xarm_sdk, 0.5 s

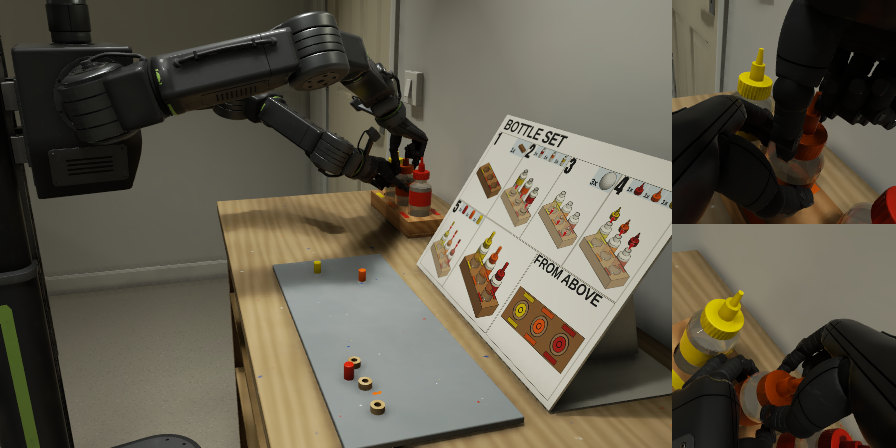R 672 -85 119, -2 0 -100, 100 2 -2, 15, tips 11 20 104, 15 59 105, 5 37 58, -8 34 51, -17 33 46. L 672 -84 80, 71 -42 -57, -51 -86 0, 39, tips 13 -13 105, 20 -64 105, 5 -65 105, -9 -36 47, -18 -35 43. Base. Camera 3 -1088 406, 42 85 -33, 89 -45 0
right.set_servo_cartesian([671.7, -84.6, 119.0, -178.9, -0.3, 90.9])
right.set_gripper_position(160)
right.move_thumb(11.4, 20.2, 104.0)
right.move_index(14.7, 58.9, 105.1)
right.move_middle(5.1, 37.1, 57.5)
right.move_ring(-7.8, 33.5, 50.6)
right.move_little(-17.3, 32.8, 45.9)
left.set_servo_cartesian([671.8, -84.1, 80.2, -179.6, -55.2, -31.0])
left.set_gripper_position(407)
left.move_thumb(12.7, -13.4, 104.5)
left.move_index(19.5, -64.2, 104.9)
left.move_middle(5.3, -65.0, 105.2)
left.move_ring(-8.9, -35.7, 46.9)
left.move_little(-18.4, -35.0, 43.0)
base.move(0.0, 0.0, 0.0)

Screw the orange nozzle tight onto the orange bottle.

right.set_servo_cartesian([672.6, -84.4, 119.0, -179.9, 0.1, 47.7])
right.set_gripper_position(4)
right.move_thumb(16.3, 40.2, 98.0)
right.move_index(16.2, 37.5, 97.9)
right.move_middle(5.2, 37.2, 53.4)
right.move_ring(-8.8, 34.5, 48.0)
right.move_little(-17.5, 33.8, 43.3)
left.set_servo_cartesian([673.4, -83.8, 77.8, -179.7, -55.1, -30.9])
left.set_gripper_position(250)
left.move_thumb(14.6, -54.4, 88.6)
left.move_index(17.7, -43.1, 99.1)
left.move_middle(4.0, -44.1, 98.0)
left.move_ring(-9.1, -35.9, 46.5)
left.move_little(-18.1, -35.0, 43.2)
base.move(0.0, -0.1, 0.0)
